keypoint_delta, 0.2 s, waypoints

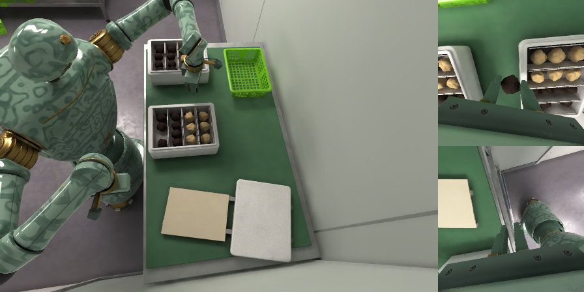R -248 763 169, 1 100 0, -99 1 -13, 14. L -29 768 600, 1 100 0, -18 1 -98, 39. Base. Camera 921, 8 91 41, 100 -9 0

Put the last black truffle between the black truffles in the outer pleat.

R500500500 L466501451504499502493500495 B500500500
